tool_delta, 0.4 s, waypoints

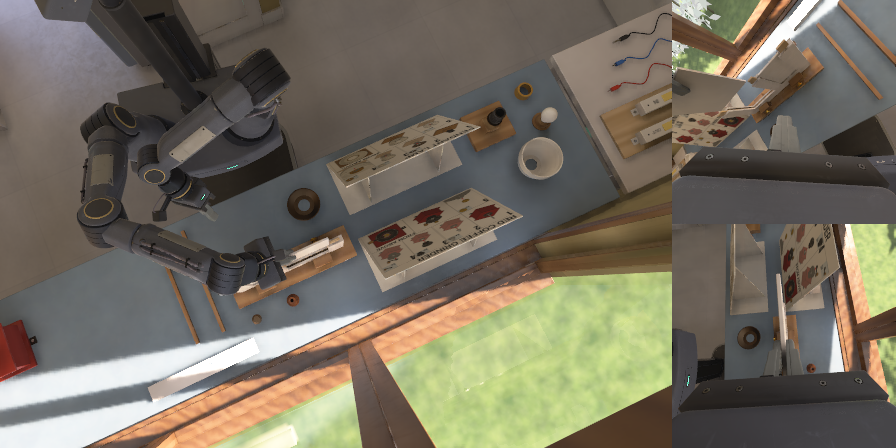R -121 1147 78, 50 84 23, 41 0 -91, 6. L -325 1170 184, 35 86 -37, -84 47 27, 0. Base. Camera 1520, 0 99 14, 100 0 0

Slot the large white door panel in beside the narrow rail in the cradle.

R495498506500500500494 L500500500 B500500500
